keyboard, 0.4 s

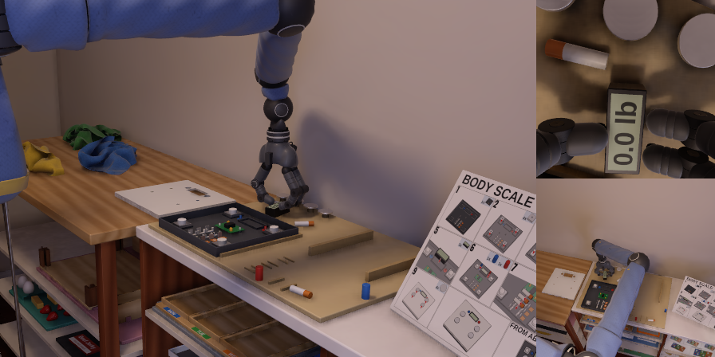R 36 553 1793, 2 100 -1, 81 -2 -59, 27, tips 0 -25 159, 15 25 160, -15 25 161. Base. Camera 588, 0 26 97, 100 -2 0

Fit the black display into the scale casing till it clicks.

> x6 thumb 0 -5 -1 index 0 5 -1 middle 0 5 -1
